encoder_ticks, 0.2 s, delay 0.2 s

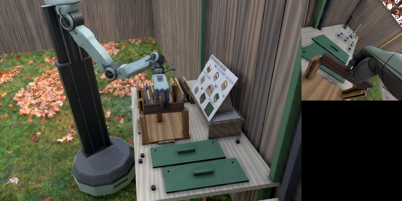R joints -29 31 84 -39 -91 49, 711 197 241, 7 -13 -99, 85 -51 13, 6, tips 19 44 148, 31 69 150, 8 69 150, -14 52 67. Torso joints 720. Base. Camera 1602 -485 897, -72 48 -49, 60 80 -9
1723,2403,2999,1602,1008,2609,6,19,44,148,31,69,150,8,69,150,-14,52,67,720,0,0,2048

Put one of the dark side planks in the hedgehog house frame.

1733,2373,3021,1625,1040,2633,0,23,73,136,28,55,144,7,55,143,-14,51,68,720,0,0,2048
